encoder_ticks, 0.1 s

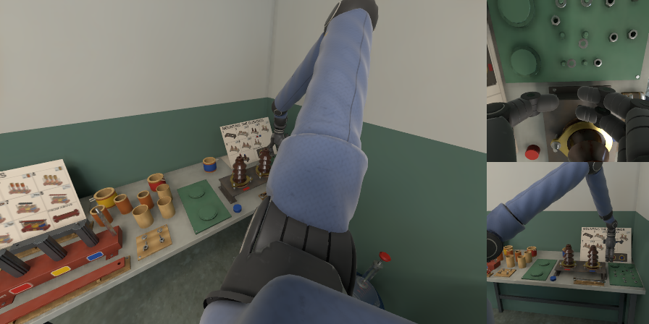R joints 9 127 -69 93 -30 34 -53, 237 -1015 94, 1 0 -100, -76 65 -1, 24, tips 0 -24 158, 15 22 160, -15 22 160. Torso joints 613. Base. Head -68 32. Camera 86 -93 641, 32 -78 -53, -93 -38 0
2148,3498,1267,3107,1705,2435,1441,24,0,-24,158,15,22,160,-15,22,160,613,0,0,2048,1277,2411

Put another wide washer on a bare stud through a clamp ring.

2211,3479,1244,3083,1643,2429,1657,24,0,-25,159,15,22,160,-15,23,160,613,0,0,2048,1279,2411
